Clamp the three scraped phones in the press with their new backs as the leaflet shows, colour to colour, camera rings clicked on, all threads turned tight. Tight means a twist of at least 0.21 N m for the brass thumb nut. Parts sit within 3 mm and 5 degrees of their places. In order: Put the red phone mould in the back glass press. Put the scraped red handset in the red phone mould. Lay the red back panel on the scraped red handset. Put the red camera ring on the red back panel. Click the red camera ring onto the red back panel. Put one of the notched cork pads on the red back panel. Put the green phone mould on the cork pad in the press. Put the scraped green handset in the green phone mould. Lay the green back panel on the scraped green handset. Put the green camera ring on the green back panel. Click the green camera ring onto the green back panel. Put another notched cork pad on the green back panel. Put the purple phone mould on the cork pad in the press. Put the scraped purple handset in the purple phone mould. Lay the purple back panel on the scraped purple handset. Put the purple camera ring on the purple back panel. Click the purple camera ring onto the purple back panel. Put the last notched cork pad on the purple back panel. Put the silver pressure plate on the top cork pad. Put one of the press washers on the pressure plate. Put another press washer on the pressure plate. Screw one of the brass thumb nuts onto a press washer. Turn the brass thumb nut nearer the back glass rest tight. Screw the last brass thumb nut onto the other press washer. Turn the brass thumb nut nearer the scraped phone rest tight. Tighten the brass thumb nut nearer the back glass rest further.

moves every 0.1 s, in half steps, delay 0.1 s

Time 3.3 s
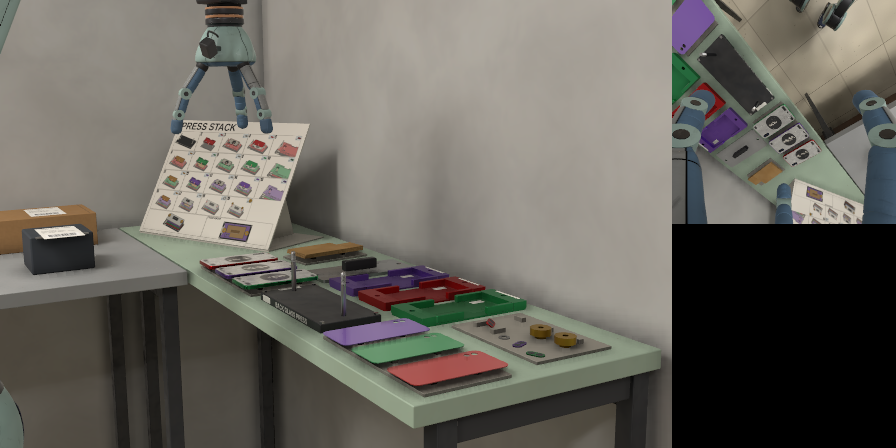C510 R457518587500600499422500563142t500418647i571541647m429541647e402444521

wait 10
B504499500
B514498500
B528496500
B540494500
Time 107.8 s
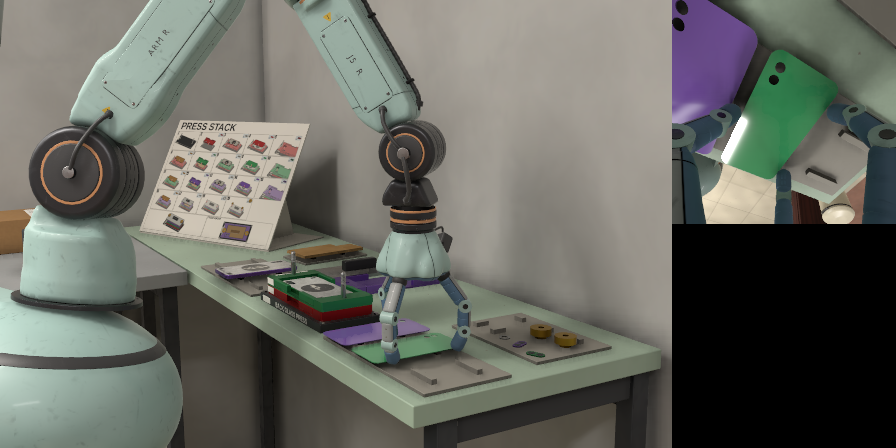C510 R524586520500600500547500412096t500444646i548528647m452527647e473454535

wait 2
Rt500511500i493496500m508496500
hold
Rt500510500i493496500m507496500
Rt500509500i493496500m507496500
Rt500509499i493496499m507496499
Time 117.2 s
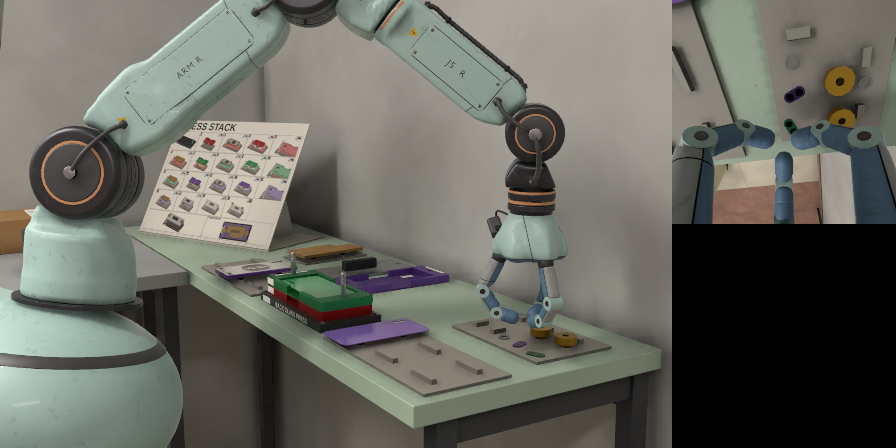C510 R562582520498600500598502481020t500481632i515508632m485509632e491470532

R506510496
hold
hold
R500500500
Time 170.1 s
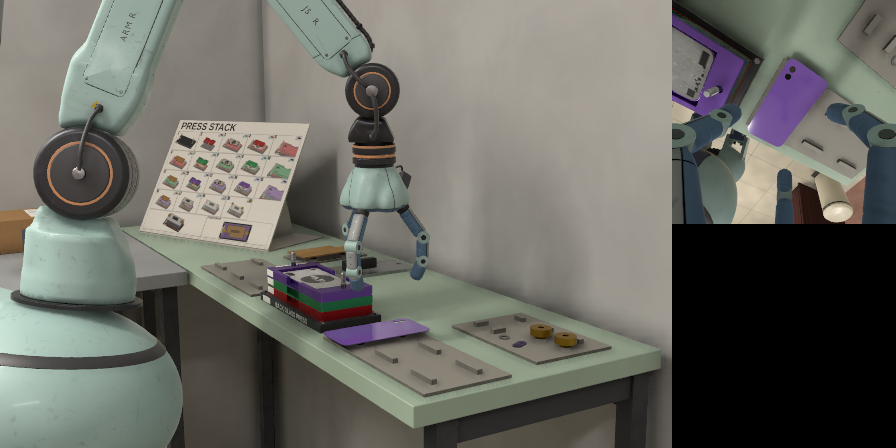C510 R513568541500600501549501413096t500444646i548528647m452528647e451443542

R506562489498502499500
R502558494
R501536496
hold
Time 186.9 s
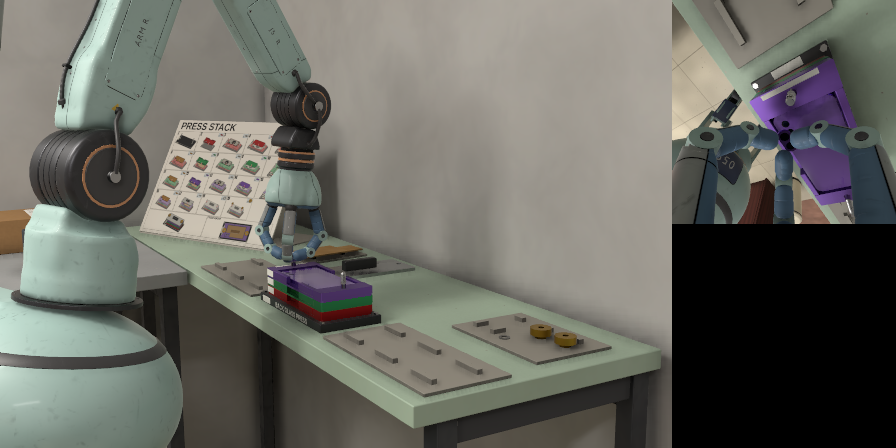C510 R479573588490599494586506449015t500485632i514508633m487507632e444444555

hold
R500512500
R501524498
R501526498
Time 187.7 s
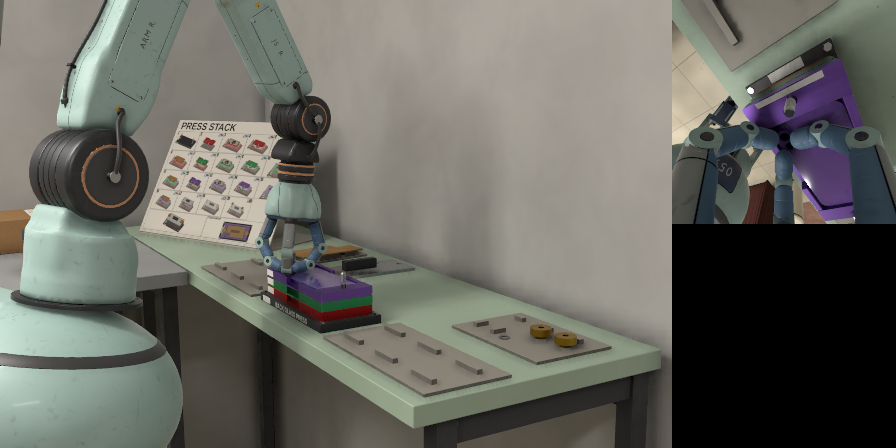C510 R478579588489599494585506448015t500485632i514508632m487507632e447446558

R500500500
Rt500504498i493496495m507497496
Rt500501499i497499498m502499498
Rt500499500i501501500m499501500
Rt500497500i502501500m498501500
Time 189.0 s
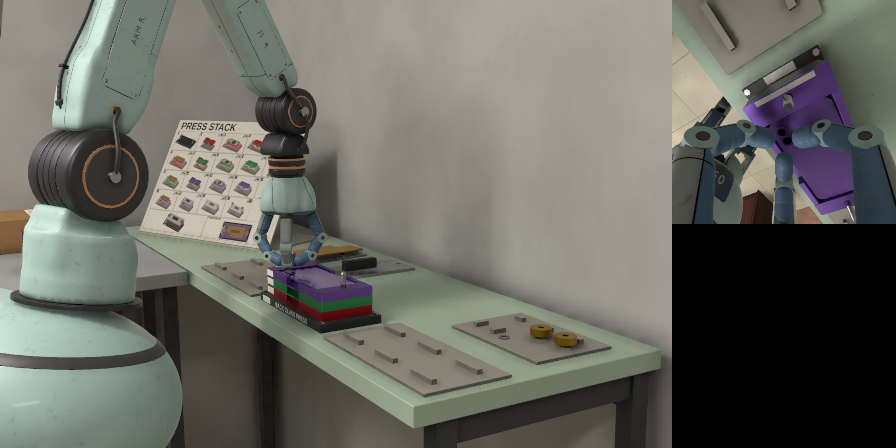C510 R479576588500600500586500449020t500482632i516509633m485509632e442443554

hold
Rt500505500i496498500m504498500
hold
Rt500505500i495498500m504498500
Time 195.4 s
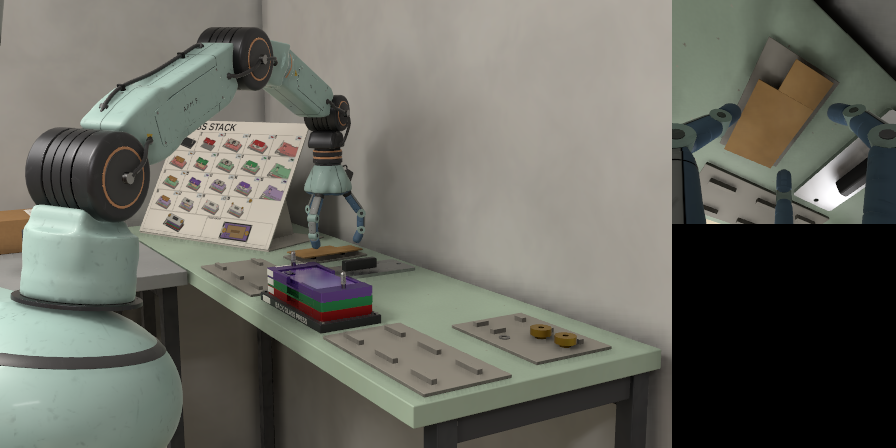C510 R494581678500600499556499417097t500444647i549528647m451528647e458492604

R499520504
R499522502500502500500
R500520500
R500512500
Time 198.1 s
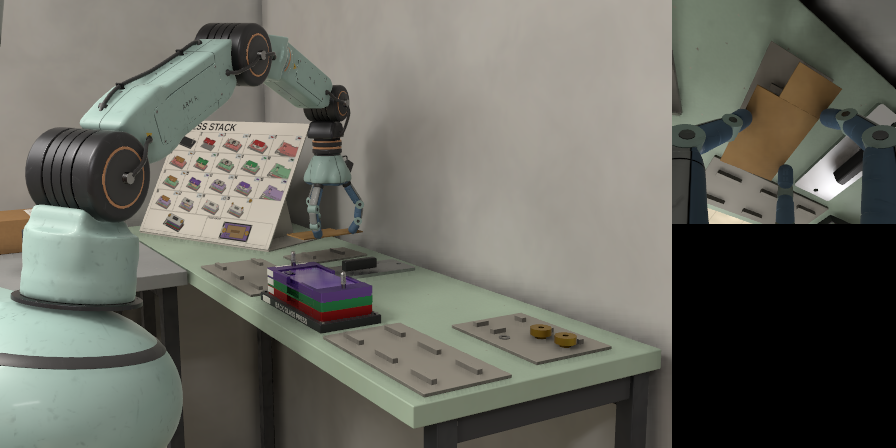C510 R494576679500600499554499416078t500456647i541526647m460525647e457490603

hold
hold
R499490474500494500500
R500478447500488500500
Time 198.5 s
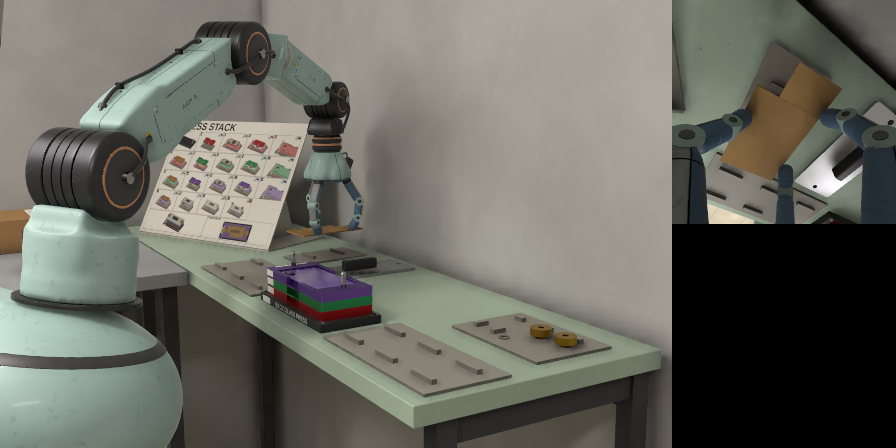C510 R494575679500600499554499416078t500456647i541526647m460525647e457490603

R500464423501476498500
R498460410501466498500
R499462402500458500500
R500468398498454499500
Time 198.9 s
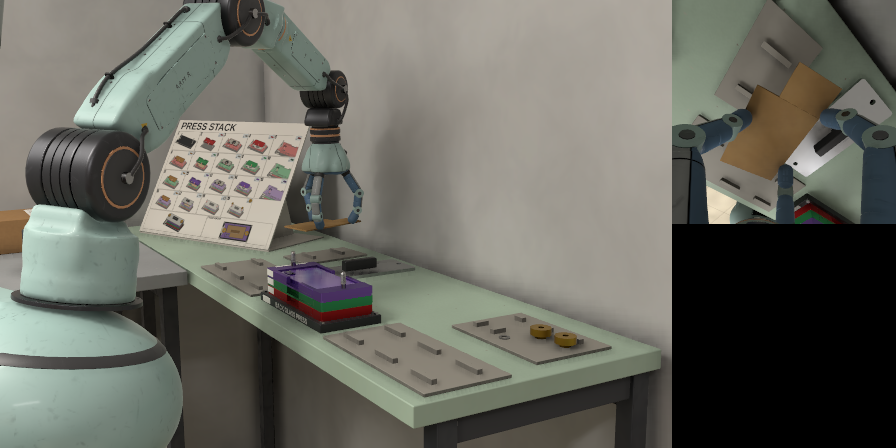C510 R494569666501600500565499424078t500456647i541526647m460525647e455472592

R500476398498452499500
R498482397498450499500
R499490396498446499500
R500496394499446497500
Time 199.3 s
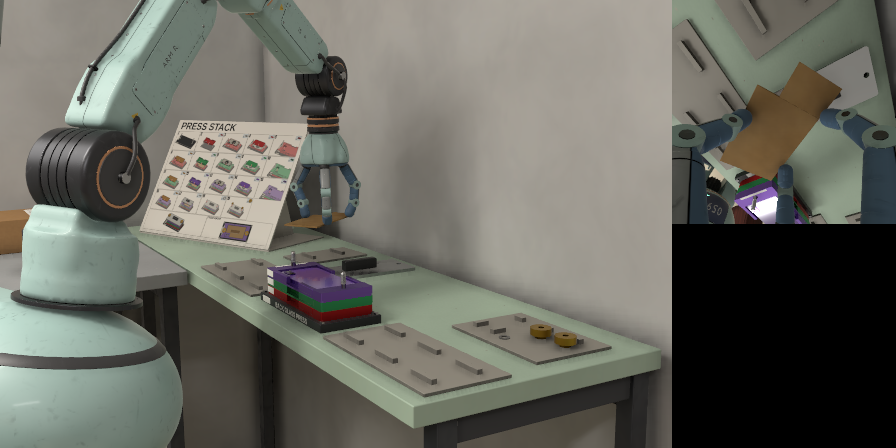C510 R494563641502600501590499456078t500456647i541526647m460525647e452457577

R499500396499446497500
R499500396496446499500
R499500396496448499500
R500500394497450497500
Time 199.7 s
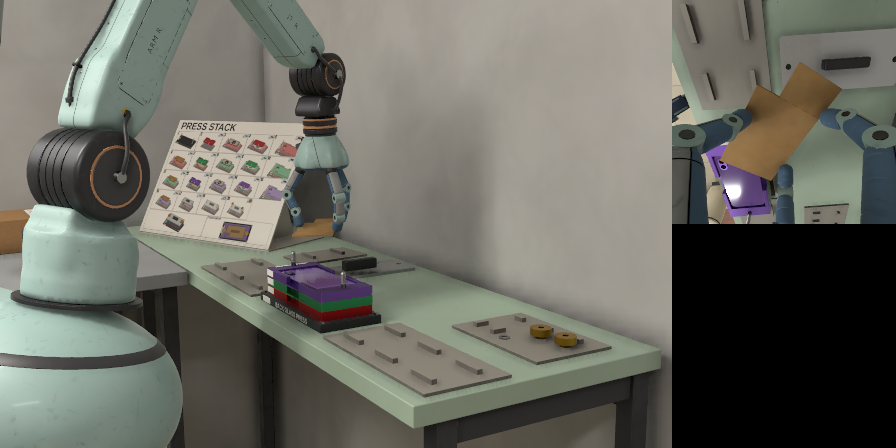C510 R493562621503600502600497491078t500456647i541526647m460525647e447448563

R500500394499452497500
R500500400498456499500
R500502411496462499500
R500504423496470499500
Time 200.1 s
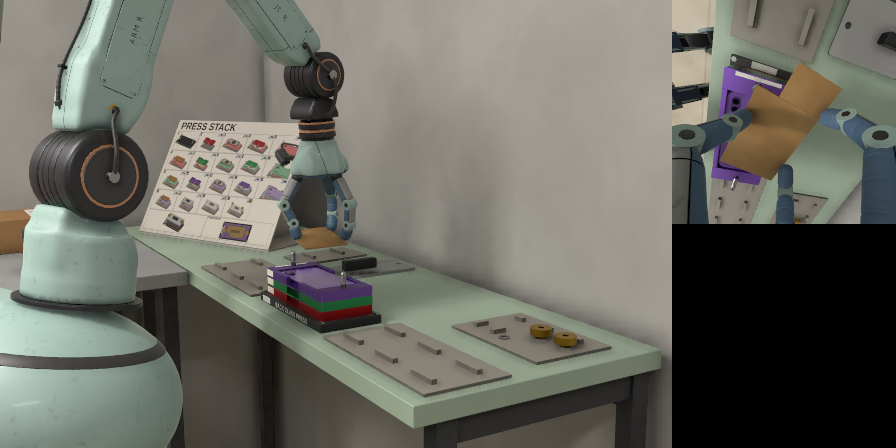C510 R493562595504600503595496531078t500456647i541526647m460525647e441442551

R500514447498482499500
R501528467498488499500
R502538484
R500540494
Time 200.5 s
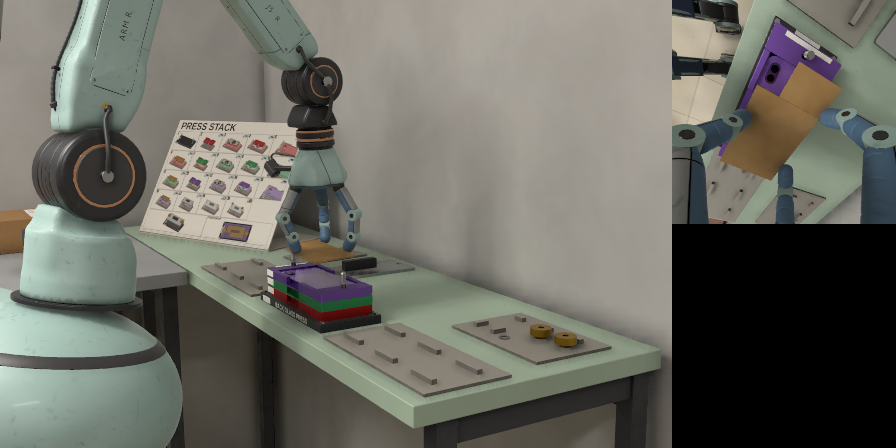C510 R493566582504600502588495546078t500456647i541526647m460525647e439440548

R501530498
R500512500
R500504500
R500500500
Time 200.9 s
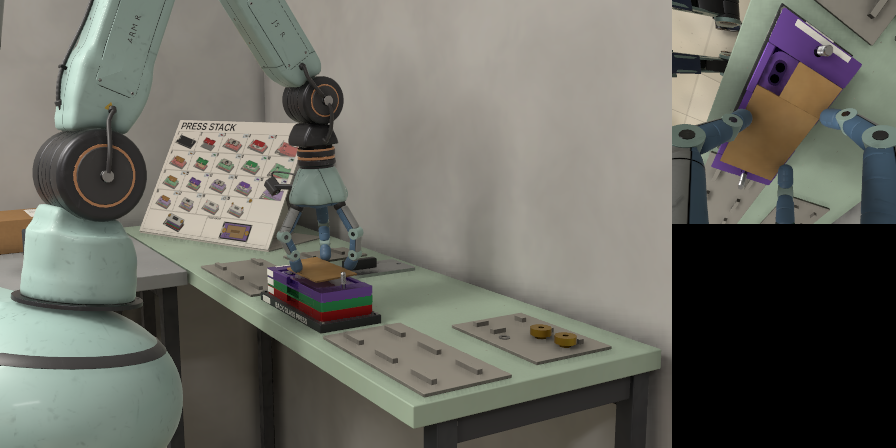C510 R493572581504600502588496547078t500456647i541526647m460525647e443442551

hold
hold
R500502500
R502506501
R503508499
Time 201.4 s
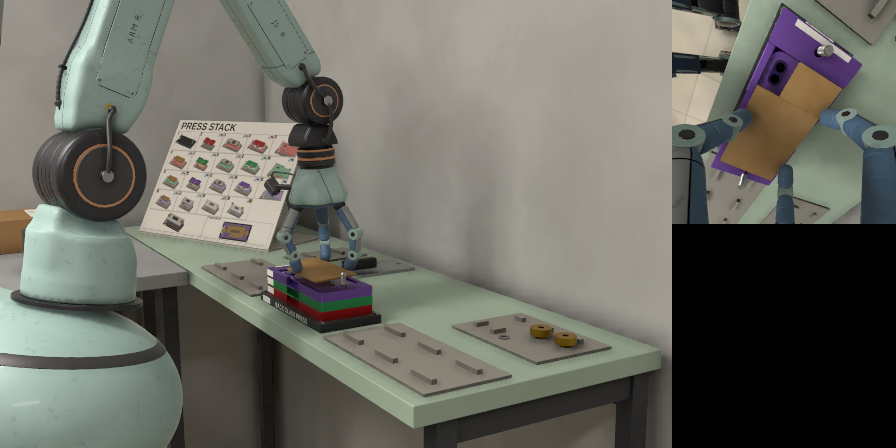C510 R493572581504600502588496547078t500456647i541526647m460525647e443442551

R501508498
R498510499
R499510502
R500508500
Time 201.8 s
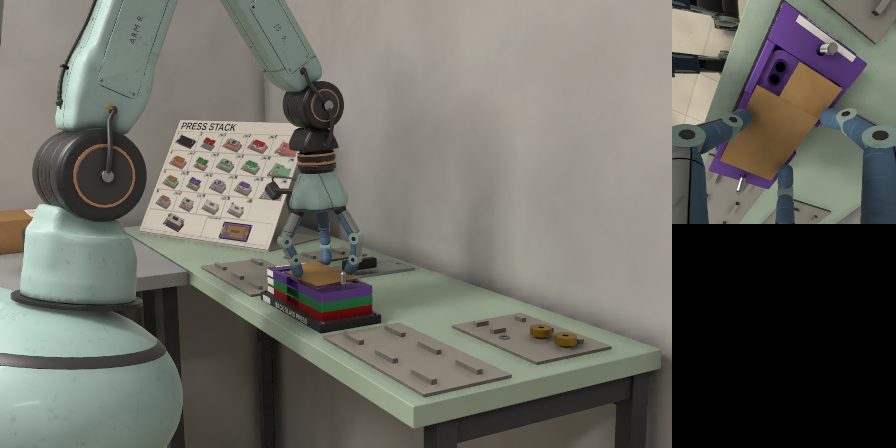C510 R493573581504600502588496547078t500456647i541526647m460525647e445443552

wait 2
R500500500
Rt500505500i497495500m502495500
Rt500502500i499498500m501498500
R500498500t500499500i501501500m499501500
R499486502t500497500i503502500m497502500
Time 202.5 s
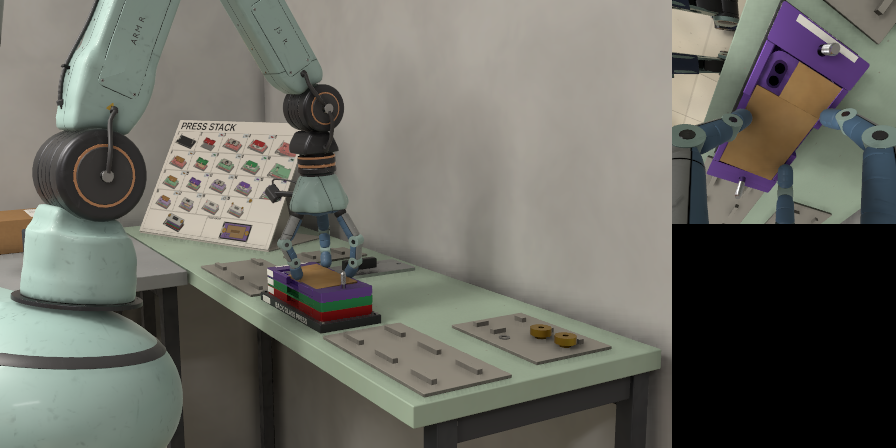C510 R493575581504600502588496547078t500455647i541525647m460525647e445443552

R499472504t500494500i505503500m495503500
R493466513t500489500i507503500m493503500
R489466519
R493480514i503500500m496500500
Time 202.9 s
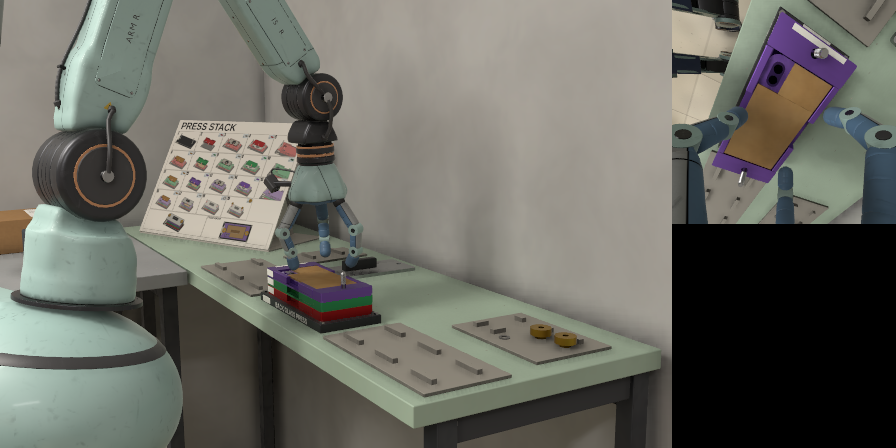C510 R493570582504600502588496547086t500451647i544527647m456527647e442442550

R498494506
R500500500
hold
R499500502t500506500i496497500m505497500
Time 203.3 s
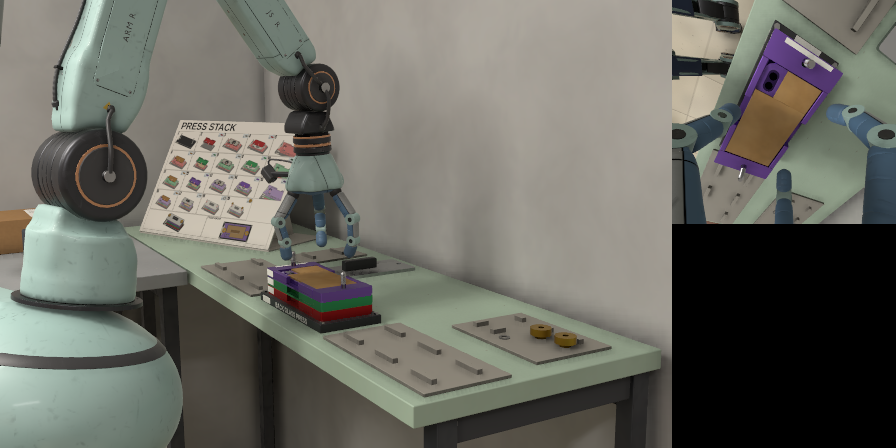C510 R491567584504600502588496547096t500444647i548528647m452528647e440441549

R504496512500506500500t500512500i491494500m510494500
R508490526502516501500t500511499i490494499m510494499
R514492550502530501500t500503499i499500500m501500500
R519496571501542503500t500510498i486492497m514492497
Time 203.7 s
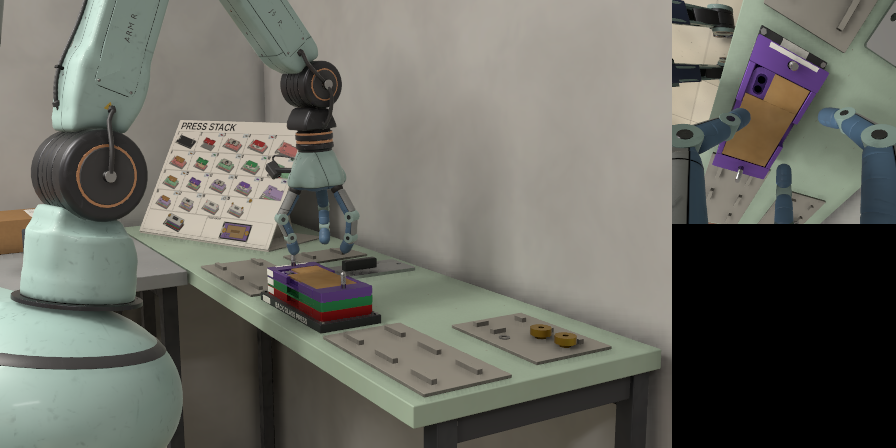C510 R493565588504600502592495539075t500455647i540523647m461523646e441441550

R523500578501550503500t500503498i497498498m503498498
R524500576501554503500t500515497i481489495m518489495
R522500574501556503500t500499500i502501500m498501500
R519500571502554501500t500496500i505503500m495503500
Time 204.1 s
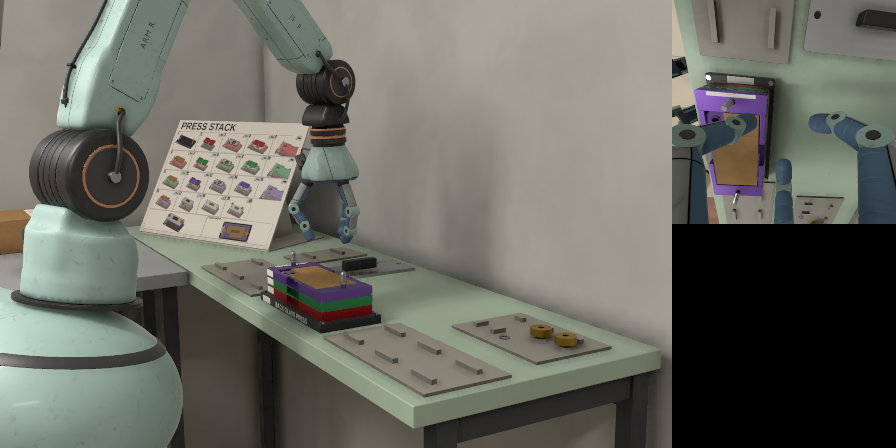C510 R497565603503600501600497507058t500462644i531518644m469518644e447446558

R520500569502556501500t500493500
R520502569504556501500
R520506569503556503500
R518510568501554503500
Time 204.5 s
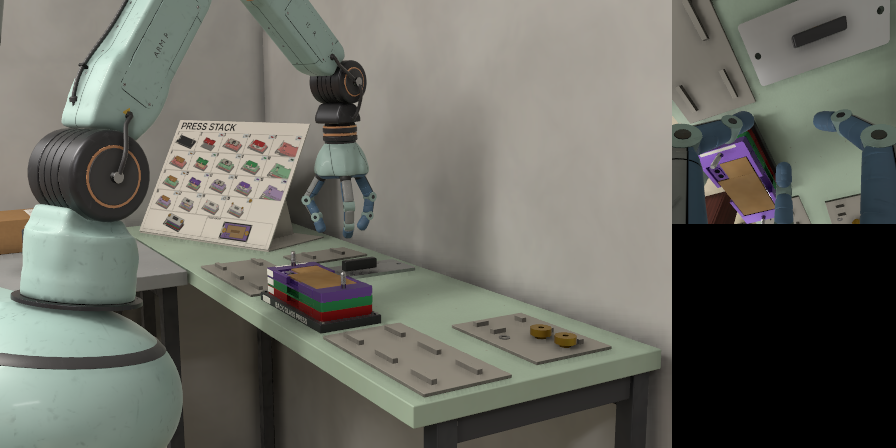C510 R502566620502600500592498461068t500458644i536521644m464521644e453451567

R519518566500554500500
R521530567502556501500
R521544567502556501500
R520554564502552501500
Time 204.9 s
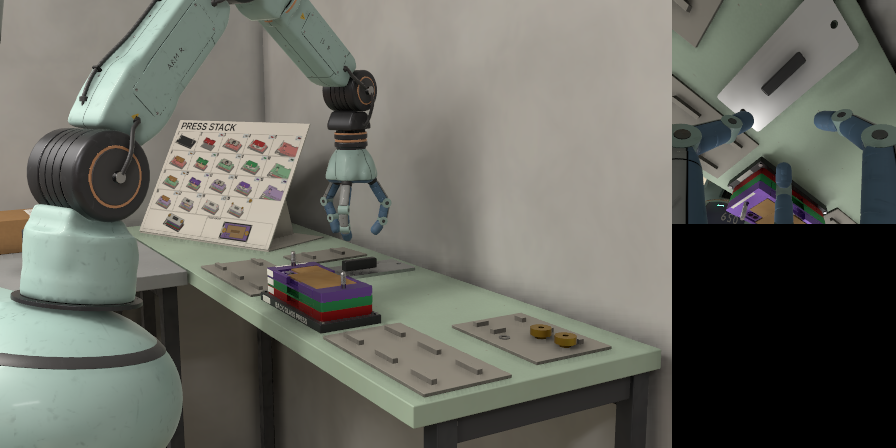C510 R506571635501600500568499426068t500458644i536521644m464521644e458460577

R513552552500538500500
R509544535500522500500
R506526519502510501500
R504510508
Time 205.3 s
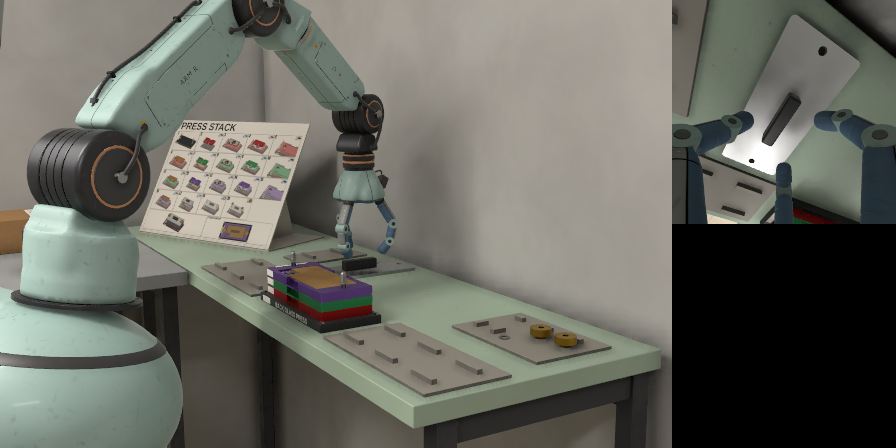C510 R509581645500600499548499412068t500458644i536521644m464521644e464472586

hold
hold
R498512499
R498524499
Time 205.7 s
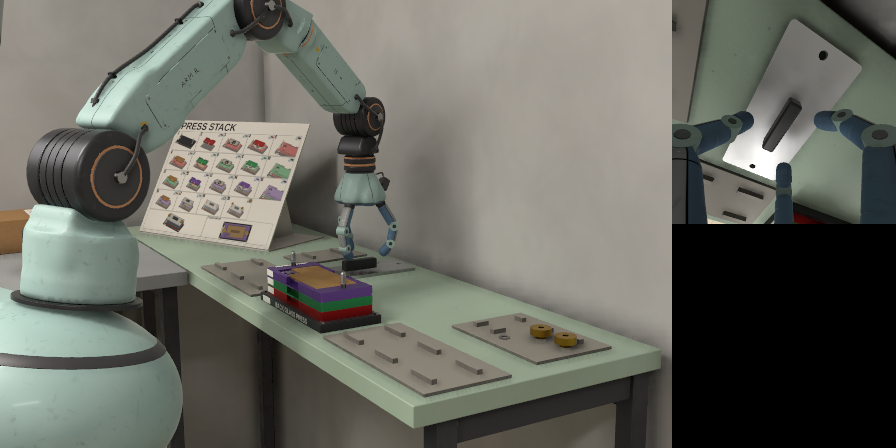C510 R509582646500600500547500412068t500458644i536521644m464521644e464473587

R500526500
R500520500
R500512500
hold
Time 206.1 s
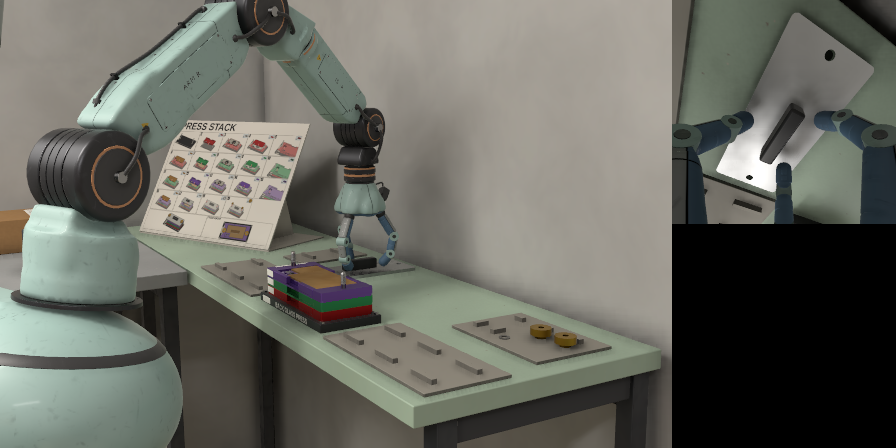C510 R509587645500600500547500412068t500458644i536521644m464521644e465475588

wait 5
Rt500504503i496498502m504498502
Rt500505503
Rt500505503i496498502m504498502
Rt500506503i496497502m504498502
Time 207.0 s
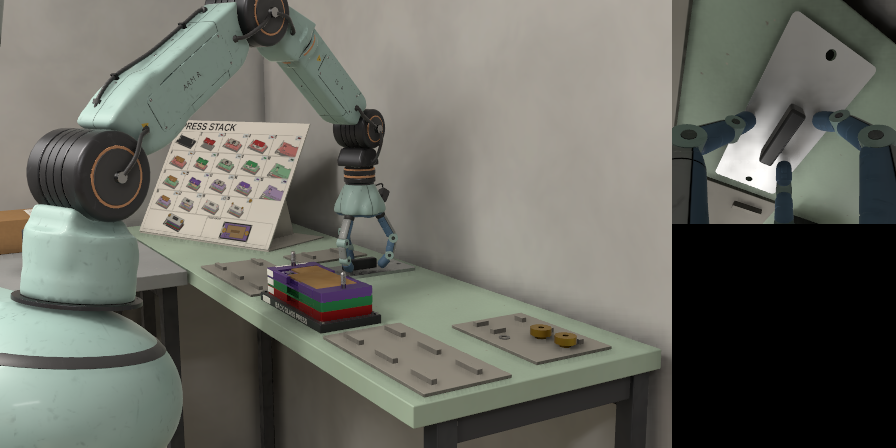C510 R509587645500600500547500412063t500461646i534520646m466520646e465476588

Rt500506502i496497502m504498502
Rt500506502i496497502m504498502
Rt500508501i495497501m505497501
Rt500507501i493496500m506496500
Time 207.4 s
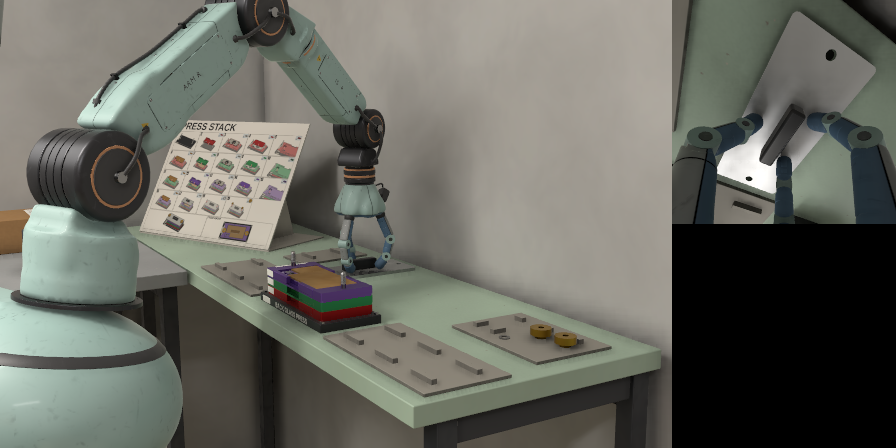C510 R509587645500600500547500412052t500468649i530517648m470518648e465476588

Rt500508500i493496499m507496499
Rt500508500i492496499m507496499
R501502498t500509499i493496498m507496499
Rt500510498i493496498m507496499
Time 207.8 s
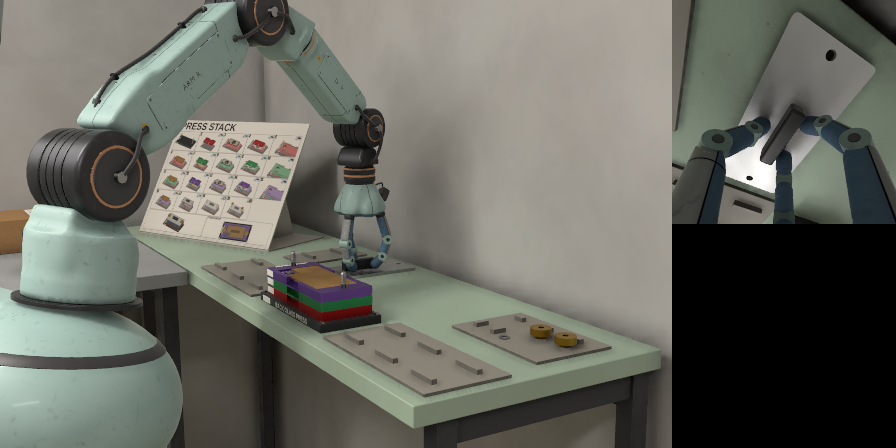C510 R509587646500600500547500412035t500477650i522513648m477513648e465475588

Rt500513496i495497499m506497499
Rt500514495i494496499m506497499
Rt500514494m506495498
Rt500512495i495493498m506492498
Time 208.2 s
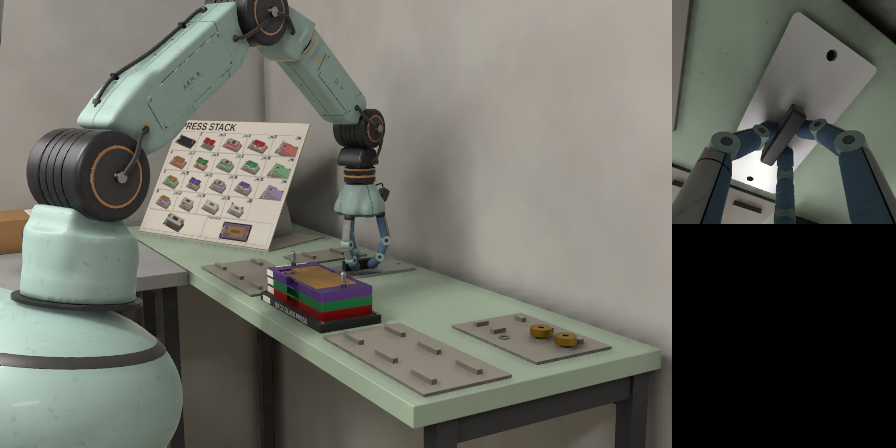C510 R509587645500600500547500412023t500484649i517512648m483512648e465475588

R500498500i495490497m505489497
R500492500i495488496m505488496
R500482500i494487495m506487495
R500466500
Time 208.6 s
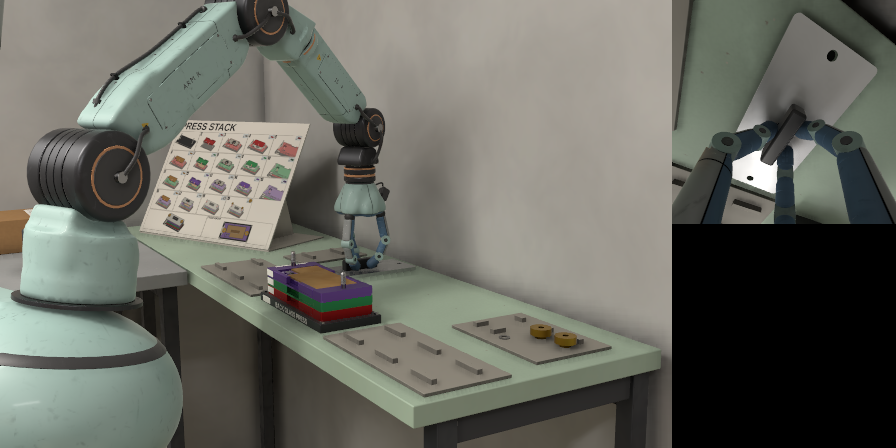C510 R509586645500600500547500412021t500484649i516511648m484511648e465475588

R500456500
R499454502
R500460500
R500474500
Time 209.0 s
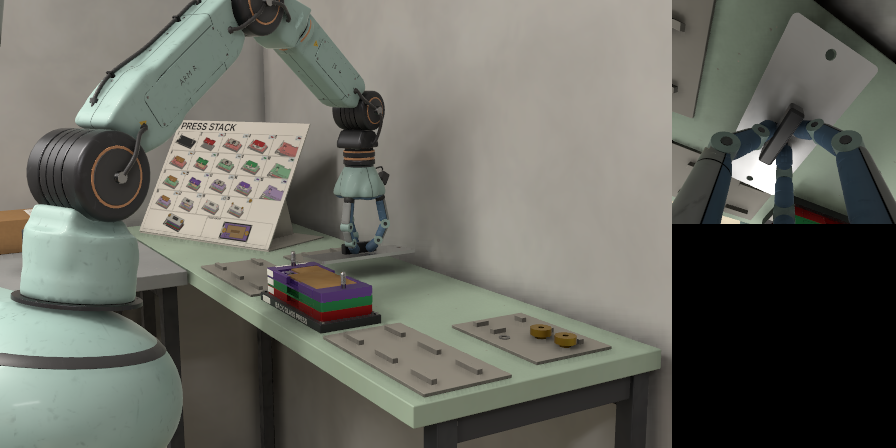C510 R509578645500600500547500412020t500483650i516509647m484509647e464472586

hold
hold
hold
R495480479500492500500
R488462455500480500500
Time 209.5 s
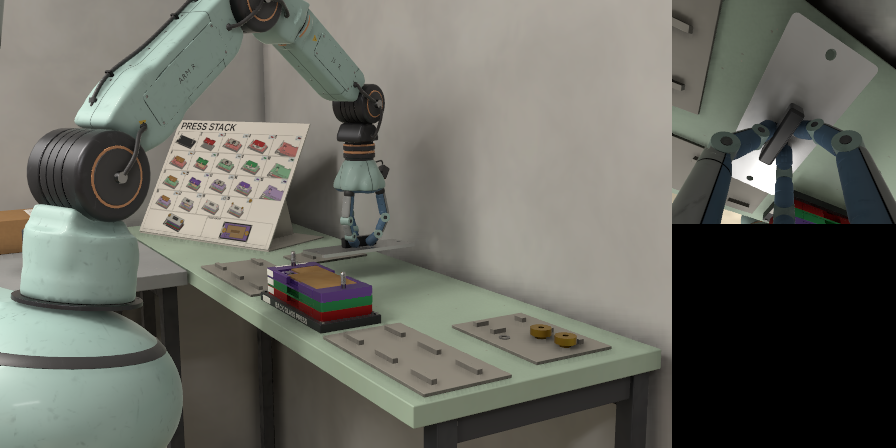C510 R509576645500600500547500412020t500483650i516509647m484509647e463470585

R482452436500466500500
R481454427497452501500
R479464427497446503500
R479474427499444504500
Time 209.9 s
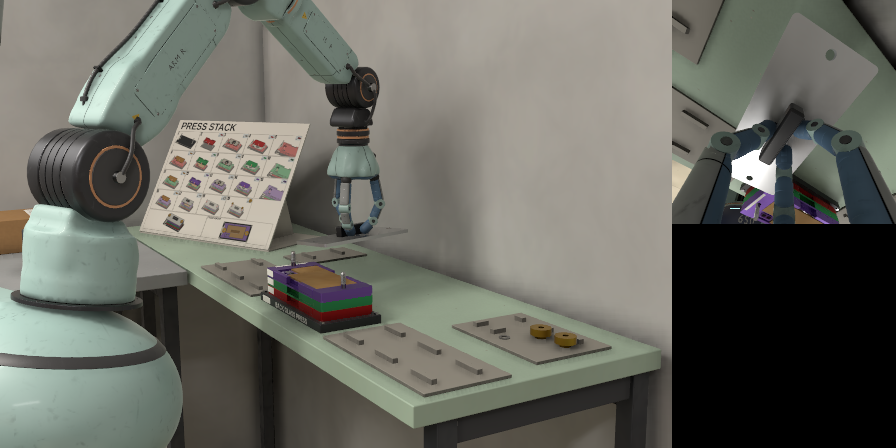C510 R506567633500600499567500426020t500483650i516509647m484509647e458460576

R481484427499446504500
R481490429499446504500
R483496430499444504500
R482498432499444504500
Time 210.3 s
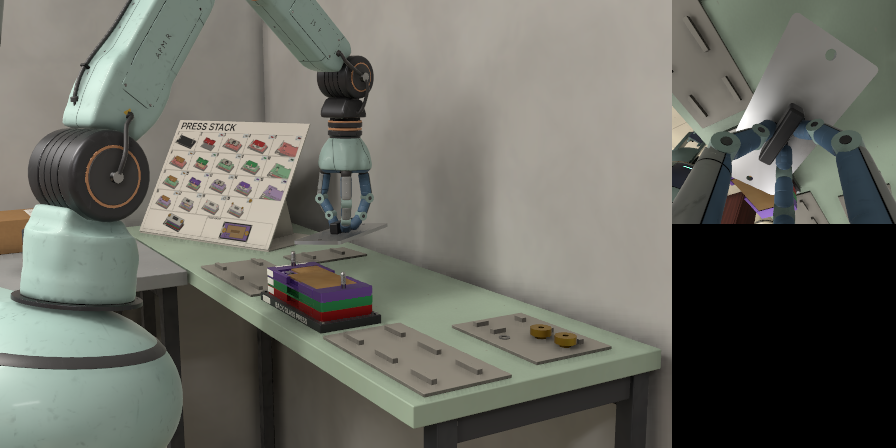C510 R501563617498600499591501460020t500483650i516509647m484509647e453451566

R483498430499446504500
R483498430499446504500
R479498427501444504500
R478498424501446504500
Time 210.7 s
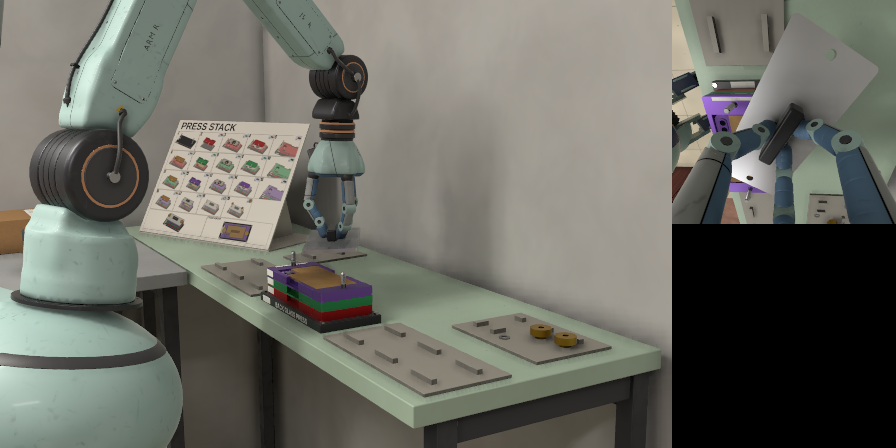C510 R497563602496600497600504500020t500483650i516509647m484509647e449446558

R479498422501450504500
R480500425499454504500
R486504444499466502500
R491506467499480502500
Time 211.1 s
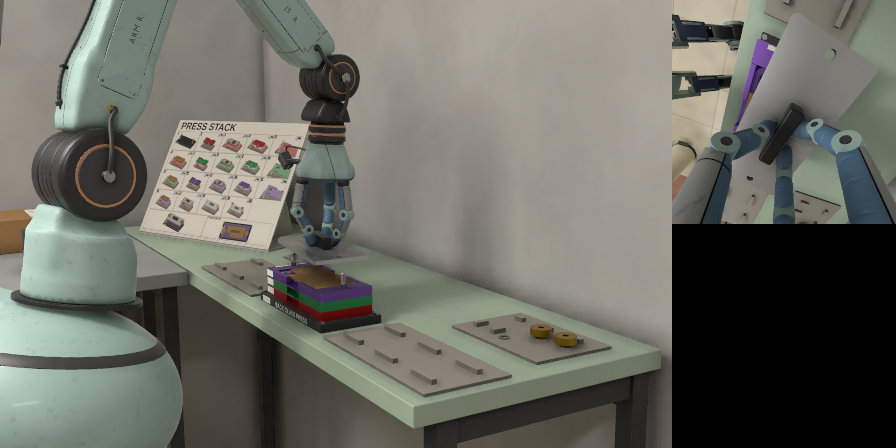C510 R493563587494600497594507534020t500483650i516509647m484509647e443442551

R497506484499490502500
R499502496
hold
hold
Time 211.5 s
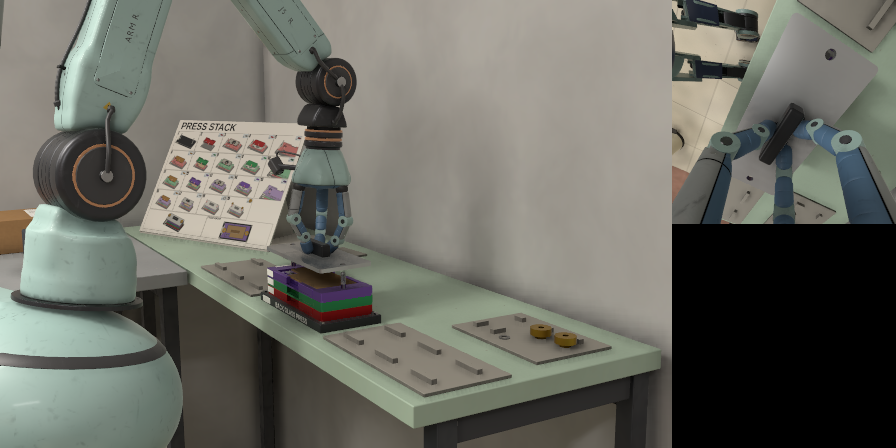C510 R492565580494600496588507547020t500483650i516509647m484509647e442442550

R500498500
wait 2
R503502499
R503508499
R502510501
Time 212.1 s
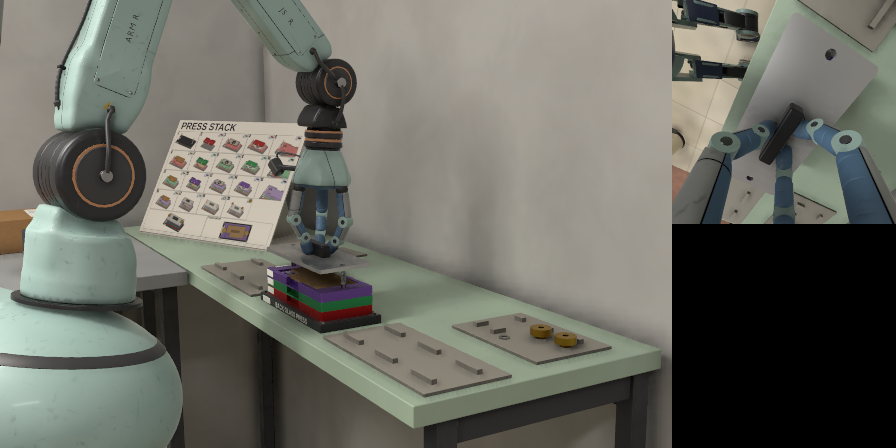C510 R492565580494600496588508546020t500483650i516509647m484509647e443442550

R500510500
R500508500
R500508500
hold
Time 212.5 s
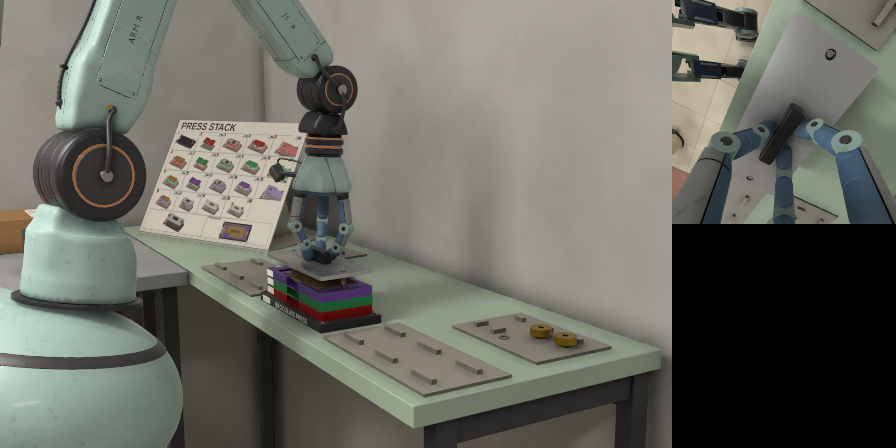C510 R492568580494600496588508546020t500483650i516509647m484509647e444443551

hold
hold
R500510500499498502500
R500518500
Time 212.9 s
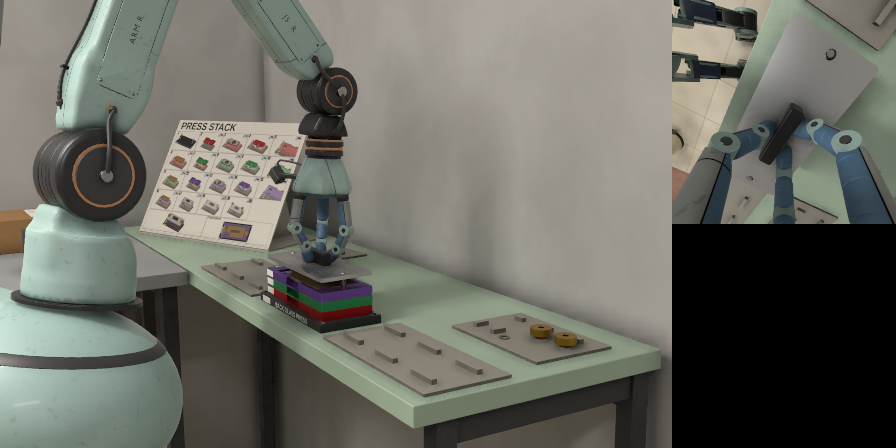C510 R492568580494600496588508546020t500482650i516509647m484509647e445443551

R500518500
R500512500
R500506500
hold
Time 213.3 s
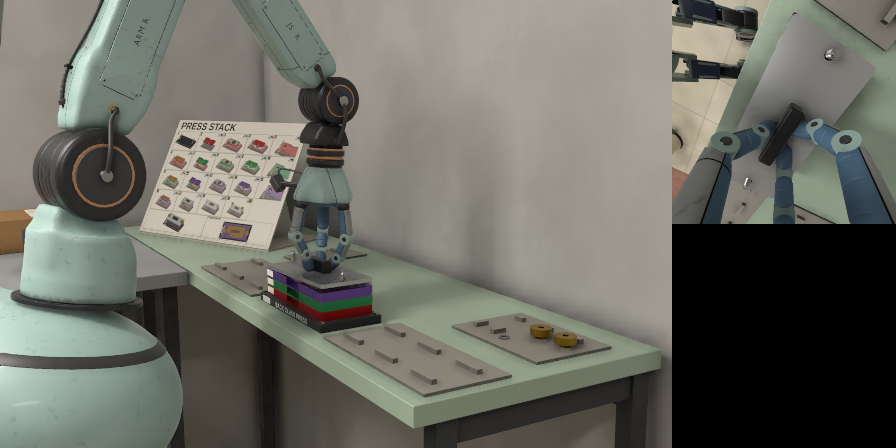C510 R492572580493600496588508547020t500482650i516509647m485509647e447444553

Ri498499499
hold
Ri497499498
R500502500i496496498
Ri496495497
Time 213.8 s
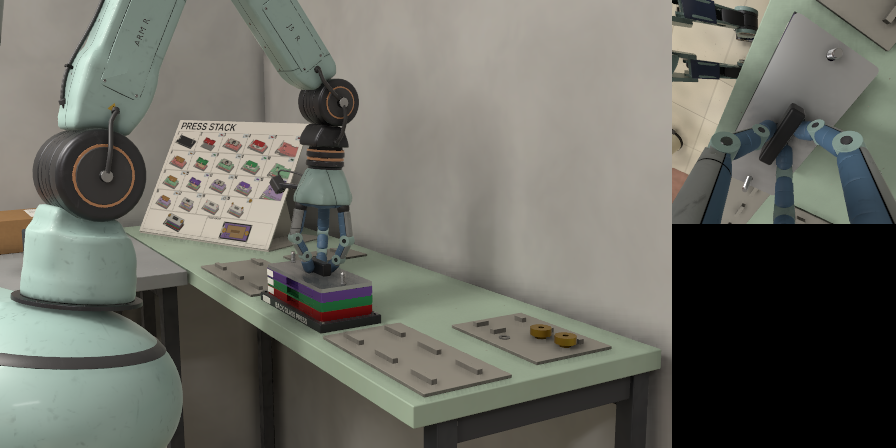C510 R492572580493600496588509547020t500483650i515511647m484510647e448444553

Ri497493497
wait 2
R500500500t500507497i500499500m503495498
Rt500501500i500501500m501500500
Rt500498501i502501500m498501500
Rt500496501i504502499m496502499
Rt500482501i511505494m489505494
Rt500469499i518509490m480510487
Rt500485490i516507497m485508495
